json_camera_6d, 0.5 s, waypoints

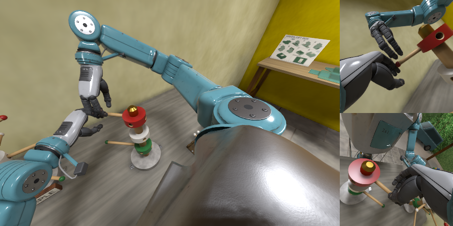R -218 -15 384, 0 66 75, -10 75 -65, 25, tips 15 27 124, 21 67 126, 4 67 126. L -260 31 418, 11 2 99, 1 100 -3, 21, tips 15 -29 124, 20 -65 125, 4 -64 125. Base. Head -60 44. Camera 596, 0 -72 -69
{"right": {"position": [-0.218, -0.015, 0.384], "rotation": [0.995, 0.074, -0.062, -0.097, 0.750, -0.654], "gripper": 0.025, "thumb": [0.015, 0.027, 0.124], "index": [0.021, 0.067, 0.126], "middle": [0.004, 0.067, 0.126]}, "left": {"position": [-0.260, 0.031, 0.418], "rotation": [0.993, -0.015, -0.114, 0.012, 1.000, -0.026], "gripper": 0.021, "thumb": [0.015, -0.029, 0.124], "index": [0.020, -0.065, 0.125], "middle": [0.004, -0.064, 0.125]}, "base": [0.000, 0.000, 0.000], "head": [-1.047, 0.767]}

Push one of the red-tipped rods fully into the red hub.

{"right": {"position": [-0.211, -0.016, 0.382], "rotation": [0.995, 0.071, -0.066, -0.097, 0.751, -0.653], "gripper": 0.023, "thumb": [0.015, 0.028, 0.124], "index": [0.021, 0.065, 0.126], "middle": [0.004, 0.066, 0.126]}, "left": {"position": [-0.241, 0.029, 0.416], "rotation": [0.992, 0.023, -0.124, -0.026, 0.999, -0.020], "gripper": 0.019, "thumb": [0.015, -0.029, 0.124], "index": [0.025, -0.060, 0.125], "middle": [0.004, -0.065, 0.125]}, "base": [0.000, 0.000, 0.000], "head": [-1.039, 0.771]}
